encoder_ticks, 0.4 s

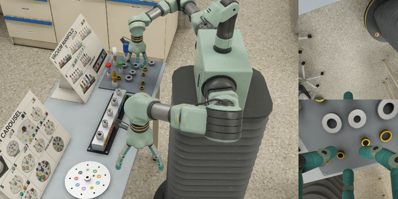R joints 71 80 -85 119 -128 95 -18, 360 -420 963, 0 0 -100, -87 -48 0, 36, tips 0 -26 146, 23 13 147, -22 13 146. L joints -9 126 11 130 -84 80 -72, 326 358 1162, 0 0 -100, 0 -100 0, 142, tips 0 82 147, 71 -41 147, -71 -41 147. Torso joints 456. Base. Camera 298 1178 2190, 0 -73 -68, -100 -1 1
2860,2960,1080,3404,590,3133,1842,36,0,-26,146,23,13,147,-22,13,146,1941,3481,2169,3522,1087,2956,1227,142,0,82,147,71,-41,147,-71,-41,147,456,0,0,2048

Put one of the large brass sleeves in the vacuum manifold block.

2778,3056,1049,3336,639,2972,1831,36,0,-26,146,22,13,146,-23,13,146,1938,3482,2170,3521,1087,2955,1226,142,0,82,147,71,-41,147,-71,-41,147,456,0,0,2048
